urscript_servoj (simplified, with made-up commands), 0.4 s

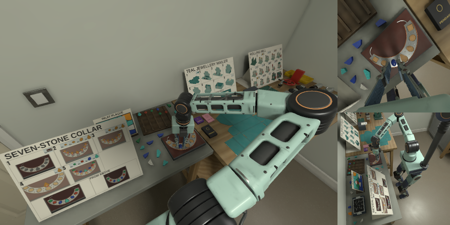R joints 91 70 81 131 -83 70 65, 356 -176 918, 4 -3 -100, -45 -89 1, 22. Torso joints 415. Base. Head -29 43. Camera -8 95 1557, 64 -35 -68, -48 -88 0
servoj([1.5804, 1.2261, 1.4187, 2.2817, -1.4439, 1.2246, 1.1317])
rq_move(214)
set_torso([0.415])
set_base([0.000, 0.000, 0.0000])
set_head([-0.5009, 0.7518])

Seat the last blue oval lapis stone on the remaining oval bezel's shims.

servoj([1.4745, 1.2357, 1.4319, 2.1360, -1.3963, 1.2641, 1.0311])
rq_move(208)
